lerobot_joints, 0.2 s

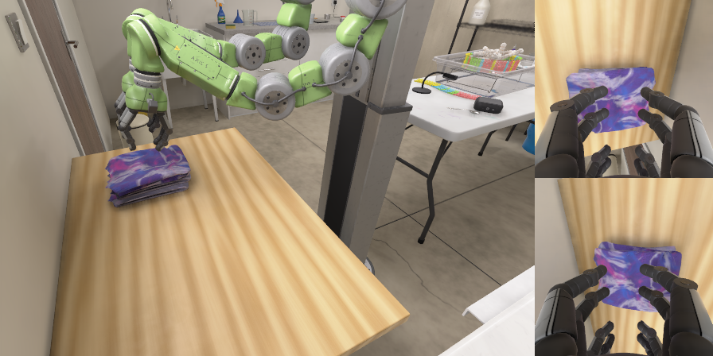R joints -15 7 67 39 137 121 -34, 615 -61 165, 25 4 -97, -96 -12 -25, 45, tips 18 -31 147, 18 30 147, -18 30 146, -18 -30 146. L joints -18 15 40 67 47 -139 -104, 600 57 163, 24 4 -97, 96 12 24, 45, tips 18 31 147, 18 -30 147, -18 -30 146, -18 30 147. Torso joints 723. Base. Camera 523 797 518, -27 -78 -57, -95 32 1
{"right_j1.pos": -15.2, "right_j2.pos": 6.7, "right_j3.pos": 66.6, "right_j4.pos": 38.9, "right_j5.pos": 136.9, "right_j6.pos": 120.8, "right_j7.pos": -33.8, "right_grip.pos": 36, "right_thumb_x.pos": 18.5, "right_thumb_y.pos": -30.8, "right_thumb_z.pos": 146.5, "right_index_x.pos": 18.4, "right_index_y.pos": 30.3, "right_index_z.pos": 146.5, "right_middle_x.pos": -18.4, "right_middle_y.pos": 30.0, "right_middle_z.pos": 146.5, "right_ring_x.pos": -18.4, "right_ring_y.pos": -30.2, "right_ring_z.pos": 146.3, "left_j1.pos": -18.1, "left_j2.pos": 14.7, "left_j3.pos": 40.1, "left_j4.pos": 66.7, "left_j5.pos": 46.9, "left_j6.pos": -139.4, "left_j7.pos": -103.9, "left_grip.pos": 36, "left_thumb_x.pos": 18.3, "left_thumb_y.pos": 30.6, "left_thumb_z.pos": 146.9, "left_index_x.pos": 18.4, "left_index_y.pos": -30.4, "left_index_z.pos": 146.7, "left_middle_x.pos": -18.4, "left_middle_y.pos": -30.2, "left_middle_z.pos": 146.4, "left_ring_x.pos": -18.4, "left_ring_y.pos": 30.0, "left_ring_z.pos": 146.6, "t1.pos": 722.7, "forward.pos": 0.0, "left.pos": 0.0, "turn_left.pos": 0.0}

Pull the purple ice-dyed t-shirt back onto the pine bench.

{"right_j1.pos": -14.6, "right_j2.pos": 17.8, "right_j3.pos": 60.1, "right_j4.pos": 30.9, "right_j5.pos": 137.2, "right_j6.pos": 121.6, "right_j7.pos": -34.7, "right_grip.pos": 29, "right_thumb_x.pos": 18.5, "right_thumb_y.pos": -26.8, "right_thumb_z.pos": 145.5, "right_index_x.pos": 18.4, "right_index_y.pos": 23.3, "right_index_z.pos": 145.5, "right_middle_x.pos": -18.4, "right_middle_y.pos": 23.0, "right_middle_z.pos": 145.5, "right_ring_x.pos": -18.4, "right_ring_y.pos": -24.2, "right_ring_z.pos": 145.3, "left_j1.pos": -16.2, "left_j2.pos": 22.1, "left_j3.pos": 37.5, "left_j4.pos": 58.9, "left_j5.pos": 49.1, "left_j6.pos": -139.2, "left_j7.pos": -104.8, "left_grip.pos": 29, "left_thumb_x.pos": 18.3, "left_thumb_y.pos": 26.6, "left_thumb_z.pos": 145.9, "left_index_x.pos": 18.4, "left_index_y.pos": -23.4, "left_index_z.pos": 145.7, "left_middle_x.pos": -18.4, "left_middle_y.pos": -24.2, "left_middle_z.pos": 145.4, "left_ring_x.pos": -18.4, "left_ring_y.pos": 24.0, "left_ring_z.pos": 145.6, "t1.pos": 722.8, "forward.pos": 0.0, "left.pos": 0.1, "turn_left.pos": 0.0}
